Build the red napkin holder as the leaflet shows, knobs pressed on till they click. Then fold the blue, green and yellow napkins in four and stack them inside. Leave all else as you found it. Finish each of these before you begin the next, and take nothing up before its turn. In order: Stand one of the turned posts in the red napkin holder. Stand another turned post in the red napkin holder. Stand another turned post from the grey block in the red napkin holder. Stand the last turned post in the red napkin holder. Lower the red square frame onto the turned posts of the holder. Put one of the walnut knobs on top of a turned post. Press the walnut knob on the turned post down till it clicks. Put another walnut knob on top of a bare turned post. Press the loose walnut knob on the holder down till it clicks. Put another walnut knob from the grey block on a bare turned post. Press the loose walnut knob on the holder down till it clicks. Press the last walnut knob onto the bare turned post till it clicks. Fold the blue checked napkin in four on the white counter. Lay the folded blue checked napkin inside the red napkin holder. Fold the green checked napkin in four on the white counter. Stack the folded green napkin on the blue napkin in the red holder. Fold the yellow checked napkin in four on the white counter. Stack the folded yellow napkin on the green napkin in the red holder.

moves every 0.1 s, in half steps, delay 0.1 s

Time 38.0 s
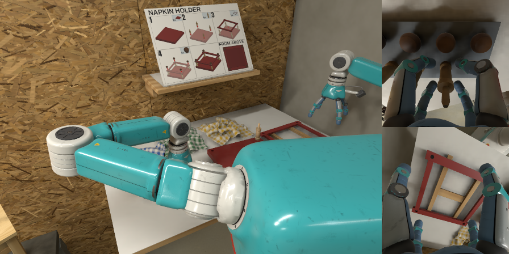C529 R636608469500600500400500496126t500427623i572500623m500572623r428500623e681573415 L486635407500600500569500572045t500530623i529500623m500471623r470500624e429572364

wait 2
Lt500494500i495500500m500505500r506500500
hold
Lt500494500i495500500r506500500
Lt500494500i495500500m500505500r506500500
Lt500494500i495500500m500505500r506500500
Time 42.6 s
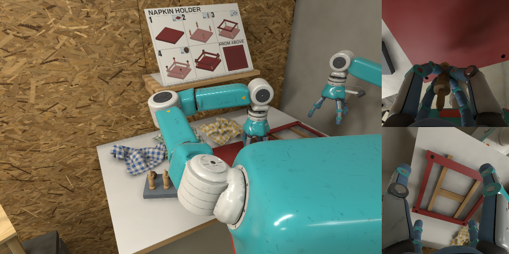C529 R636608469500600500400500496126t500427623i572500623m500572623r428500623e681573415 L552616421500600500569500572014t500511622i515500622m500484622r487500622e478572415

L588504502
L589504501
L588502499
L584502501
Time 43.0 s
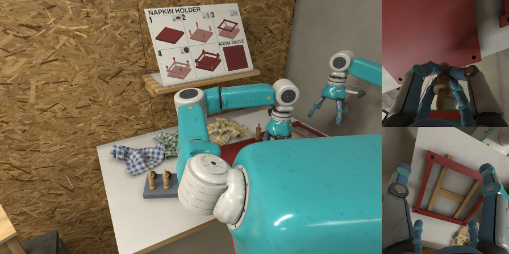C529 R636608469500600500400500496126t500427623i572500623m500572623r428500623e681573415 L571617421500600500569500572014t500511622i515500622m500484622r487500622e497572419

L575504501
L554502501
L533500500
L515498498
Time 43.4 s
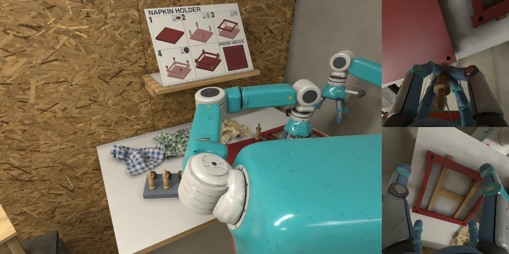C529 R636608469500600500400500496126t500427623i572500623m500572623r428500623e681573415 L585618422500600500569500572014t500511622i515500622m500484622r487500622e513572419

hold
hold
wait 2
L500500497
L501504499500500503500
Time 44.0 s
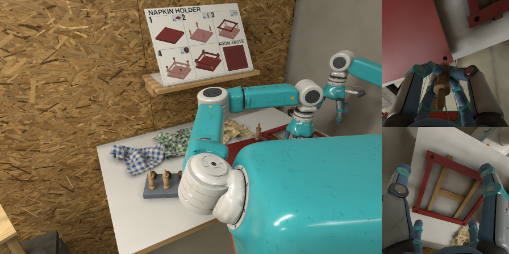C529 R636608469500600500400500496126t500427623i572500623m500572623r428500623e681573415 L587619422500600500569500572014t500511622i515500622m500484622r487500622e515572419

L501508499
L501512496499500504500
L501516496499500504500
L501514496499500504500t500467469i457499452r543499452
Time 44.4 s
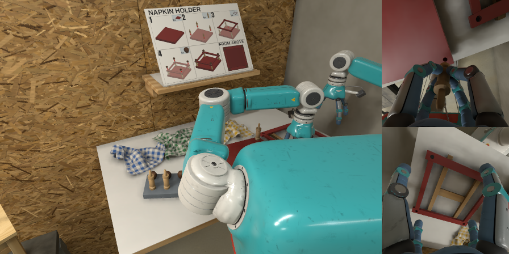C529 R636608469500600500400500496126t500427623i572500623m500572623r428500623e681573415 L587621422498600499569502572014t500511622i515500622m500484622r487500622e516573419

L500510497500500503500
L500506497500500503500
hold
Li457499452r543499452
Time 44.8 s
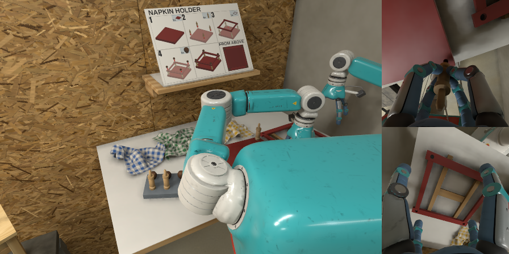C529 R636608469500600500400500496126t500427623i572500623m500572623r428500623e681573415 L587624421495600499569504572014t500511622i515500622m500484622r487500622e517574419

Li457499452r543499452
Li457499452r543499452
Li457499452r543499452
L501500499i457499452r543499452
L500504500i457499452r543499452
L499506499i457499452r543499452
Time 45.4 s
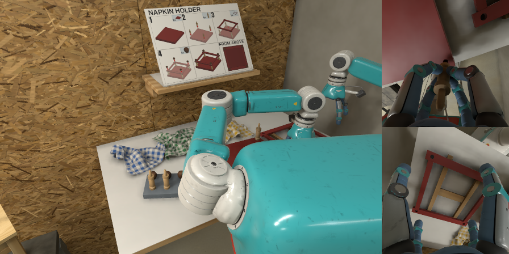C529 R636608469500600500400500496126t500427623i572500623m500572623r428500623e681573415 L587624421495600499569504572014t500511622i515500622m500484622r487500622e517575419

L500506497i457499452r543499452
L500504497i457499452m500544450r543499452
L501504499i457499452r543499452
L501504499i457499452r543499452
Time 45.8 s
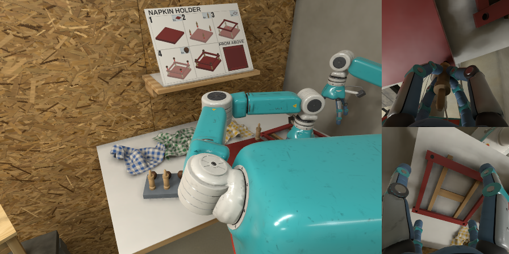C529 R636608469500600500400500496126t500427623i572500623m500572623r428500623e681573415 L587626421495600499569504572014t500511622i515500622m500484622r487500622e517575419

L500506497i457499452r543499452
L500506497i457499452r543499452
L500506497i457499453r543499452
L500498497i457499453r543499452
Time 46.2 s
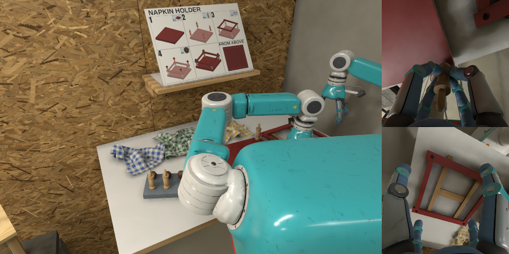C529 R636608469500600500400500496126t500427623i572500623m500572623r428500623e681573415 L587627421495600499569504572014t500511622i515500622m500484622r487500622e517576419

L499496499i457498453r543499452
Li457498453r543499452
Li457498453r543499452
Li457498453r543499452
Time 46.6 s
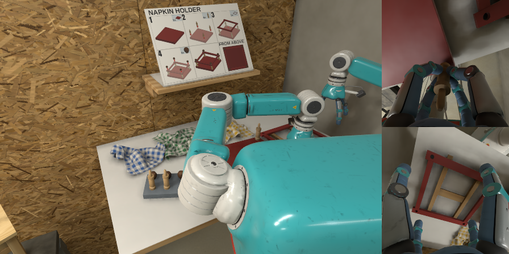C529 R636608469500600500400500496126t500427623i572500623m500572623r428500623e681573415 L587627421495600499569504572014t500511622i515500622m500484622r487500622e517576419

Li457498452r543498451
Li457498452r543498451
L500500497i457498452r543498451
L500506497i457498452r543498451
L500512497i457498452r543498451
L499516499i457498452r543498451
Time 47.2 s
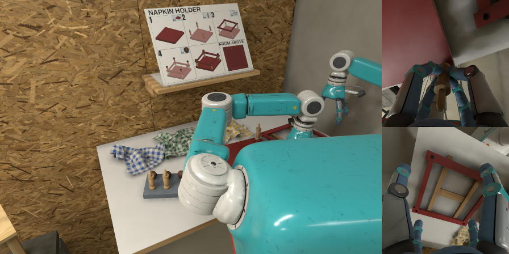C529 R636608469500600500400500496126t500427623i572500623m500572623r428500623e681573415 L587628421496600499569504572014t500511622i515500622m500484622r487500622e517576419

L499518499i457498453r543498452
L499518499i457498453r543498452
L500518497i457498453m499544451r543498452
L499518499i457498453r543498451
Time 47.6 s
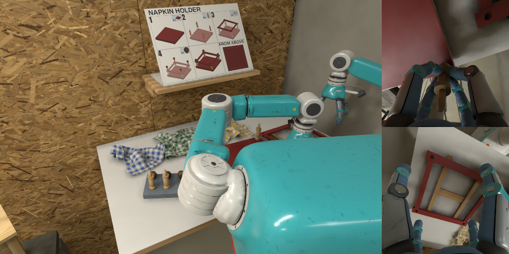C529 R636608469500600500400500496126t500427623i572500623m500572623r428500623e681573415 L587629421496600499569504572014t500511622i515500622m500484622r487500622e517577419

L499518499i457498453r543498451
L499518499i457498453r543498451
L499520499i457498453r543498452
L499522499t500466468m500544453r543500451
hold
L500524497
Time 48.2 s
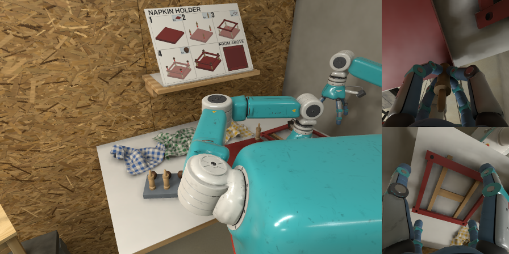C529 R636608469500600500400500496126t500427623i572500623m500572623r428500623e681573415 L587630421496600500569503572013t500511622i515500621m500484621r488500621e517578419

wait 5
L499520499
L499516499
L499514499
L499510499
L500508497
L500506497
hold
hold
L499504499
L499500499
L500496497
L500494497
hold
hold
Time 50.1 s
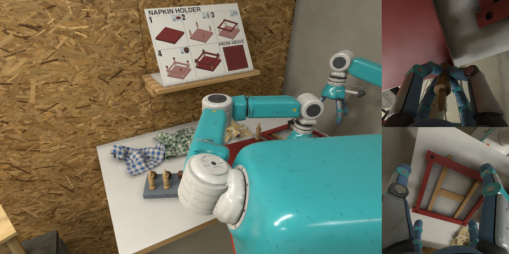C529 R636608469500600500400500496126t500427623i572500623m500572623r428500623e681573415 L587630421495600499569504572014t500511622i515500622m500484622r487500621e517577419

hold
L500498497
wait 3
Lt500470474i460500461m500541461r540500460
Lt500485491i479500488m500522488r521500487
Lt500501500i500500501m500500501r500500501
Lt500502500i501500500m500499500r499500500
Lt500503500i502500500m500498500r498500500
Lt500503499i503500499m500497499r497500499
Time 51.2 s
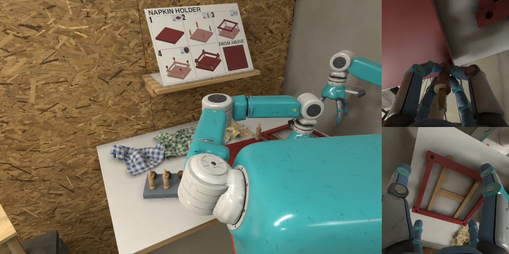C529 R636608469500600500400500496126t500427623i572500623m500572623r428500623e681573415 L587630421495600499569504572019t500514623i517500623m500482623r485500623e517577419

Lt500512500i511500500m500489500r489500500
Lt500514500i515500500m500485500r485500500
Lt500512501i510500501m500490501r488500501
Lm500496501
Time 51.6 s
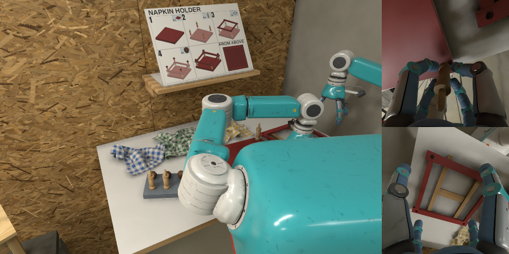C529 R636608469500600500400500496126t500427623i572500623m500572623r428500623e681573415 L587630421495600499569504572040t500526622i527500623m500472623r475500622e517577419

hold
Lm500501500
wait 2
L500488500
L499478501
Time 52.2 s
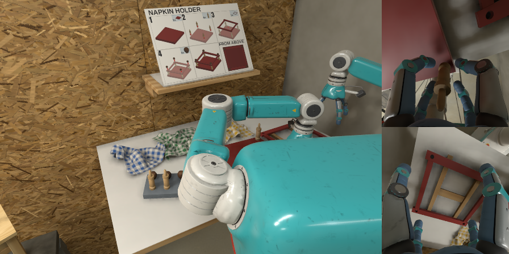C529 R636608469500600500400500496126t500427623i572500623m500572623r428500623e681573415 L587629421495600499569504572045t500529623i530500623m500470623r471500623e517577419

L499464499501500499500
L499454499
L499442499501500496500
L499436499501500496500
